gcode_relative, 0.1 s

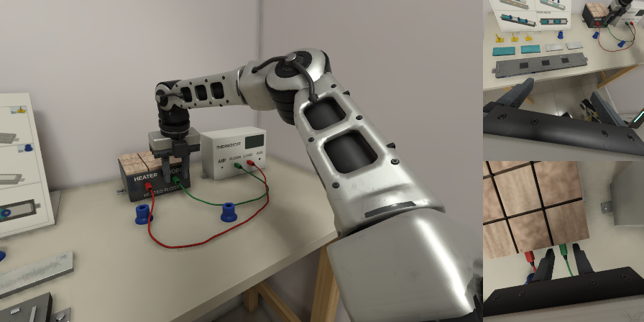R 574 -400 58, 21 -7 -98, -32 -95 0, 36. L 275 192 226, 56 -47 -68, -66 -75 -3, 110. Base. Head -52 20. Camera 98 -73 296, 58 -74 -34, -78 -62 0

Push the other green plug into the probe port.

T1 G91 G1 X-7.0 Y1.9 Z11.4 A-0.9 B-2.8 C0.1 S35.8
